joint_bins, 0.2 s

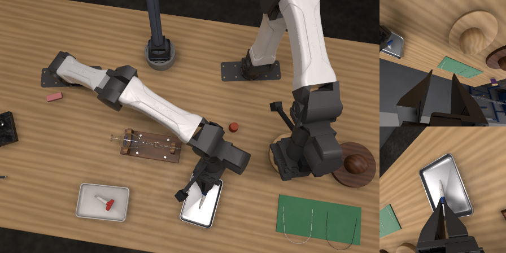R joints 58 61 38 65 111 -93, 449 125 46, 44 3 -90, -47 -84 -26, 5. L joints -7 -8 107 52 88 -2, 372 333 151, 48 3 -88, -8 100 -1, 46. Camera 440 78 914, -21 1 -98, 4 100 0

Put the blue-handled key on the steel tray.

128 122 148 113 135 126 0 128 128 128 128 128 128 156
